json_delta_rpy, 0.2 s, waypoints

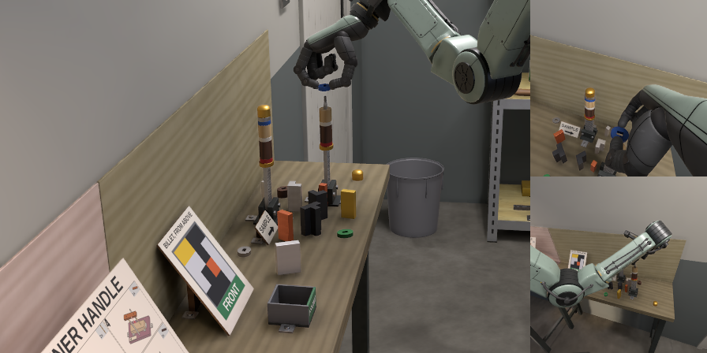R 395 -460 256, 17 36 -92, 91 -42 0, 10, tips 23 35 129, 24 75 131, 8 54 76, -14 52 67. Camera 732 1297 748, -11 -93 -36, -99 13 -5

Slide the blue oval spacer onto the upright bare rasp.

{"arm": {"position": {"x": -1.9, "y": -6.0, "z": -8.2}, "rotation": {"roll": 0.1, "pitch": 0.4, "yaw": -0.6}, "grip": 0.00, "thumb": {"thumb_x": 1.0, "thumb_y": 8.0, "thumb_z": -4.0}, "index": {"index_x": 2.0, "index_y": -9.0, "index_z": -5.0}, "middle": {"middle_x": 0.0, "middle_y": -0.2, "middle_z": -0.1}, "ring": {"ring_x": 0.0, "ring_y": -0.3, "ring_z": 0.6}}}
